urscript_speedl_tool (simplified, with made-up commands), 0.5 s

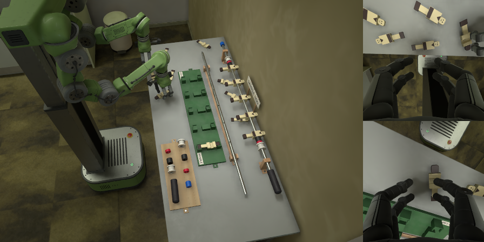R -111 1177 1003, 1 100 -1, -55 1 83, 41, tips 18 -29 146, 18 29 146, -18 29 146, -18 -29 146. L -211 1090 1175, 0 100 0, 17 0 -99, 42, tips 18 29 147, 18 -29 147, -18 -29 147, -18 29 147. Base. Camera 1231, -1 82 57, 100 1 0

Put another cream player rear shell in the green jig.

right: speedl(in_tool([0.004, 0.046, 0.006, 0.01, 0.00, -0.06]), a=5)
right: rq_move(171)
right: set_thumb([0.000, 0.000, 0.000])
right: set_index([0.000, 0.000, 0.000])
right: set_middle([0.000, 0.000, 0.000])
right: set_ring([0.000, 0.000, 0.000])
left: speedl(in_tool([0.000, -0.001, 0.000, 0.00, 0.00, 0.00]), a=5)
left: rq_move(168)
left: set_thumb([0.000, 0.000, 0.000])
left: set_index([0.000, 0.000, 0.000])
left: set_middle([0.000, 0.000, 0.000])
left: set_ring([0.000, 0.000, 0.000])
set_base([0.000, 0.000, 0.000])
